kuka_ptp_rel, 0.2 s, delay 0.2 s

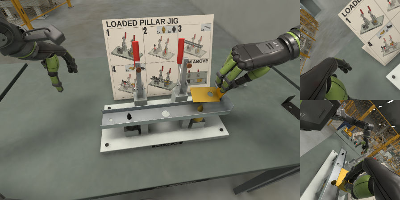R joints 95 54 -77 98 140 -73 -64, 420 -127 189, 4 33 -94, -27 91 31, 0, tips 16 40 124, 24 53 125, 7 53 125, -10 43 56, -22 42 51. L joints 143 81 -120 127 80 -83 55, 401 342 162, -1 0 -100, -98 -17 1, 77, tips 15 -1 124, 24 -93 125, 6 -93 126, -10 -40 66, -21 -39 60. Torso joints 329. Base. Head 11 47. Camera 100 16 447, 67 13 -73, 19 -98 0

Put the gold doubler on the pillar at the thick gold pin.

R: PTP_REL {A1 -0.07, A2 -0.09, A3 -0.06, A4 0.15, A5 -0.10, A6 0.24, A7 0.05}
L: GRIP(77.1)
